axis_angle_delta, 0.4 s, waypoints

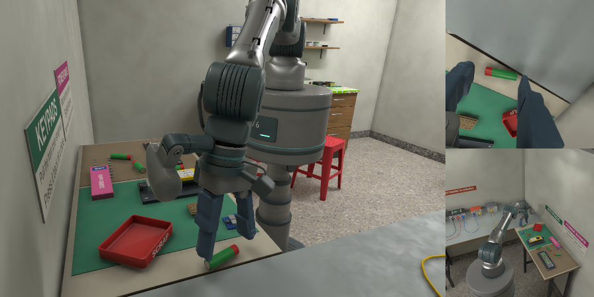R 747 341 42, 18 -2 -98, 98 -10 18, 77. Base. Camera 1015 619 351, -69 -64 -34, -69 72 3

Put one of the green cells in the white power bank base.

position: 0.0 0.0 -1.7; rotation: 0.58 -0.82 0.00 0.1
base: 0.0 0.0 0.0
